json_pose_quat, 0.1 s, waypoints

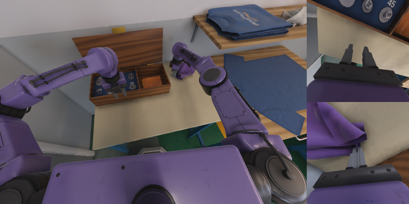R 682 -224 14, 0 0 -100, -93 36 0, 3. L 429 133 165, 0 0 -100, 29 -96 0, 32. Base. Head -6 60. Camera 115 -6 608, 50 -5 -87, -10 -100 0
{"right": {"position": [0.682, -0.224, 0.014], "rotation": [0.001, 0.565, -0.825, 0.000], "gripper": 0.003}, "left": {"position": [0.429, 0.133, 0.165], "rotation": [0.002, 0.989, 0.148, 0.001], "gripper": 0.032}, "base": [0.000, 0.000, 0.000], "head": [-0.098, 1.050]}

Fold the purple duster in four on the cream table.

{"right": {"position": [0.682, -0.224, 0.010], "rotation": [0.001, 0.566, -0.825, -0.001], "gripper": 0.006}, "left": {"position": [0.429, 0.132, 0.165], "rotation": [0.001, 0.989, 0.150, 0.000]}, "head": [-0.111, 1.047]}
